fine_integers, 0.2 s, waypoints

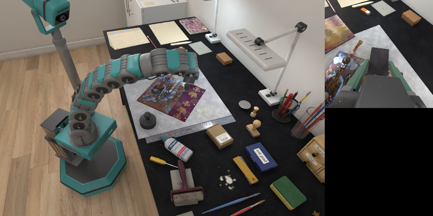R 540 390 821, -13 62 -78, 98 17 -2, 59. Camera 772 -427 1513, -29 60 -75, 90 44 1
53971,39042,82135,-16467,-19473,-5545,5908

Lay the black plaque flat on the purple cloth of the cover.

55693,34412,82210,-17447,-18802,-5687,4965
